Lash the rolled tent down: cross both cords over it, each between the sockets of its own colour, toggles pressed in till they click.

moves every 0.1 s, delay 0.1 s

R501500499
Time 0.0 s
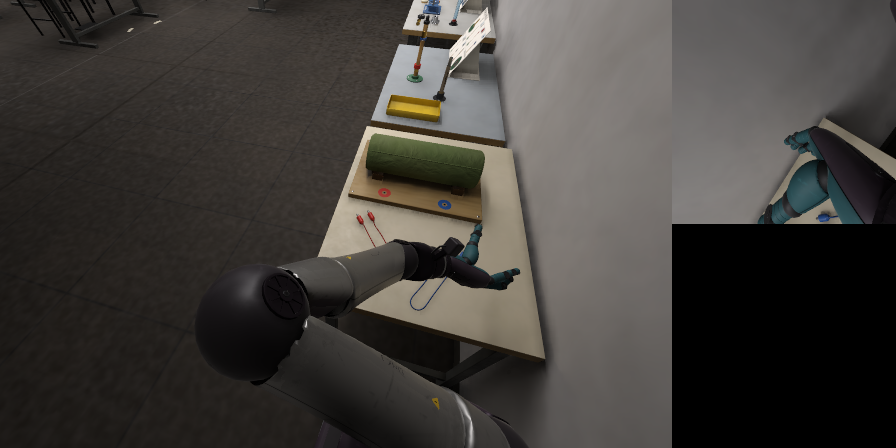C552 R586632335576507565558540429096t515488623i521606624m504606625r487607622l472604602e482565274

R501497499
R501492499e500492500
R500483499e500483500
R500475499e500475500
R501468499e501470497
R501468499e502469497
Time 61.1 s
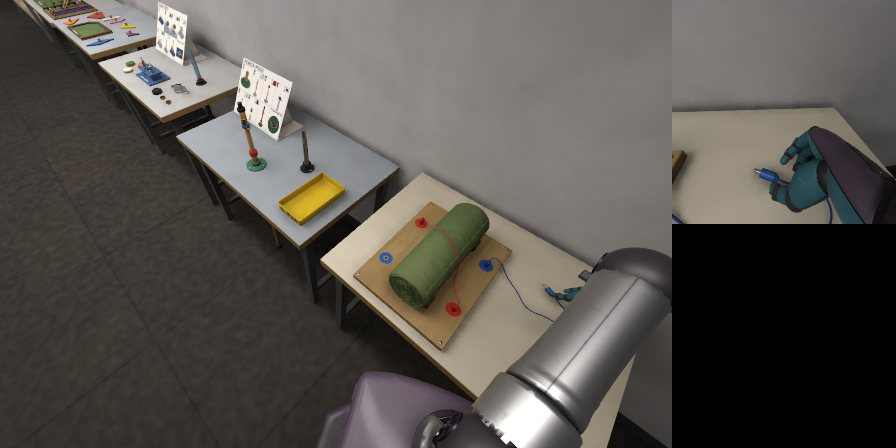C552 R679715348481581555595500532016t515525625i515569625m507544574r490540566l479539559e614602297

R498525510517500505500
R498517508
R498510504503500501500
hold
hold
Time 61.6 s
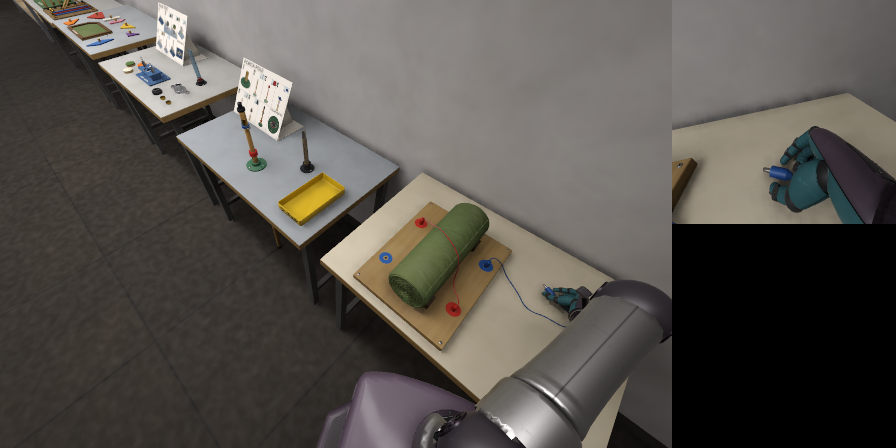C552 R678722352477571567595500532016t516525625i515569625m507544574r490540566l479539559e618613294

R499500500
hold
Rt499500499
hold
Rt499506500i500495500
R498502499t499504500
R498503499t499504500i500495500
Rt499504500i500495500
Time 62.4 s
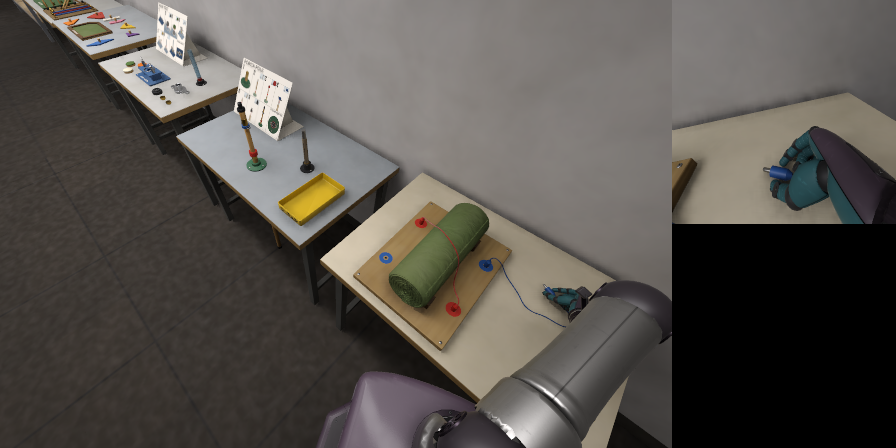C552 R678722352477571567595500532011t516529624i515565626m507544574r490540566l479539559e618614294

R499503499500500500500i500494500
Rt499504500i500494500
Rt499505500i501493500
Rt499501499i501495499
R497498499t499507498i501492497m500500499r500500499l500500499
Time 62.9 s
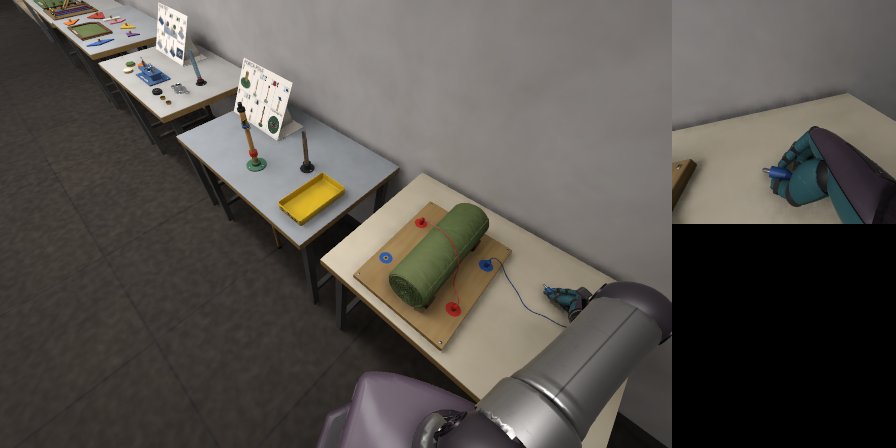C552 R679722352478571567595499532006t516532625i516560627m507544574r490540566l479539559e619614294

R495489500t500512496i502486495m500500497r500500497l500500497
R490474502t500517495i502483494l501500497
R483456505499499499500t501512496i502489496m500500497r500500497
R471445509498498497500t501508498i501493498m500500497r500500497l501501498
R459440513496495494500m500500497l501500498e468434517
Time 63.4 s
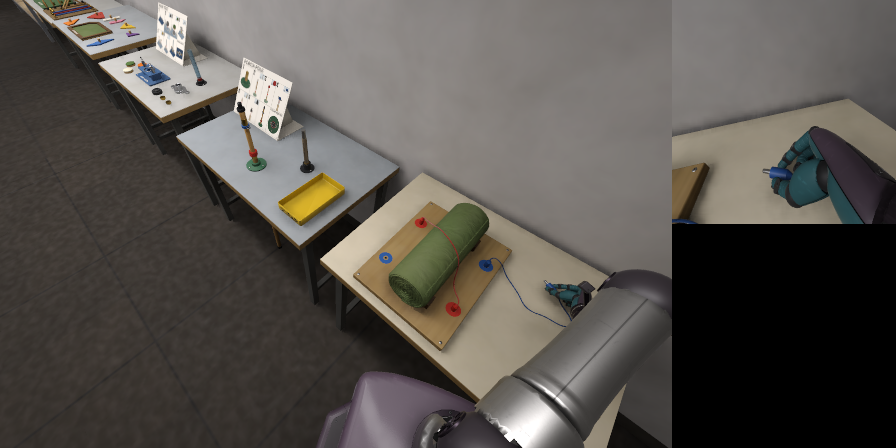C552 R673710354478572566594499533004t516532624i516559626m507544570r490540562l479539556e615600296

R449441516494493491500t501510497i501490496m500500497r500500497l500500498e457435522
R443443519491491488500t501511497i502488496m500500497l500500498
R439446521489489485500t501513496i502487495m500500497r500501497l500500498
R437448523487487482500t501515495i502486495m500500497l500501498
R435452525486486481500t502516495i503484495m500500497r500501498
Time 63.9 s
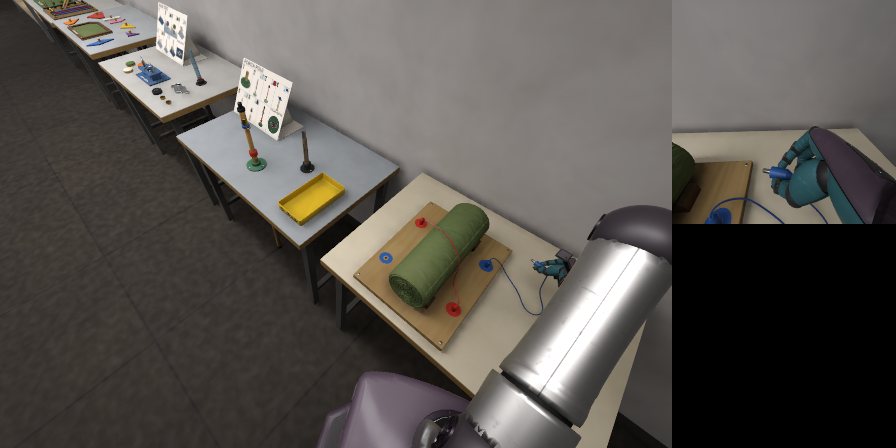C552 R650687361484583553588487546004t516532624i516559625m507544565r490540558l479540553e593573305

R434455527486486480500r500501498l500501499e422458514
R433459529486485481500i503484494m500501498l500501499e419465511
R432462532486485481500r500501499
R432467535486486480500
R431472538486486480500t502513496i501487495r500501499
